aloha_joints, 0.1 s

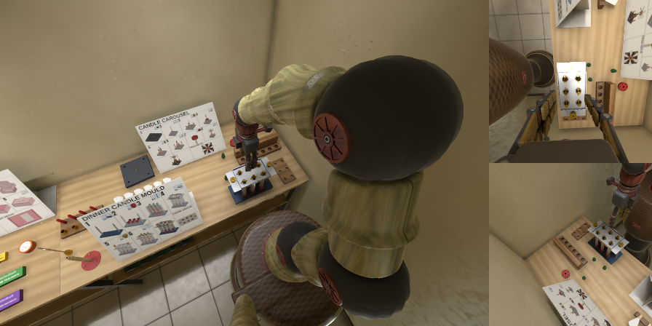R joints 3 -16 39 114 -1 42 -93, 409 -24 1149, 1 -1 -100, 100 0 1, 62. Torso joints 367. Base. Camera 34 164 1842, 45 -22 -86, -43 -90 0
[0.060, -0.287, 0.688, 1.995, -0.014, 0.728, -1.623, 0.47, 0.367, 0.000, 0.000, 0.000]

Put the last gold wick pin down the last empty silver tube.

[0.035, -0.289, 0.684, 1.999, -0.001, 0.742, -1.609, 0.53, 0.367, 0.000, 0.000, 0.000]
